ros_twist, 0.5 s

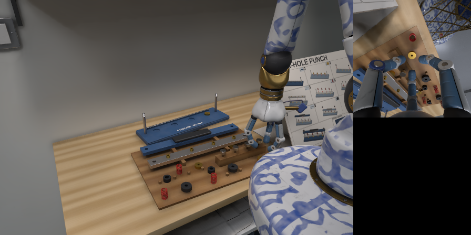R 339 -58 70, 1 0 -100, -50 86 0, 34, tips 0 -25 147, 22 12 146, -22 12 147. Base. Camera -121 462 488, 80 -40 -44, -46 -89 -4

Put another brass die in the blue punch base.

twist: {linear: {x: -0.003, y: 0.001, z: -0.024}, angular: {x: 0.00, y: 0.00, z: -0.01}}
gripper: {position: 0.034}
thumb: {thumb_x: 0.000, thumb_y: 0.000, thumb_z: 0.000}
index: {index_x: 0.000, index_y: 0.000, index_z: 0.000}
middle: {middle_x: 0.000, middle_y: 0.000, middle_z: 0.000}
cmd_vel: {linear: {x: 0.000, y: 0.000}, angular: {z: 0.000}}
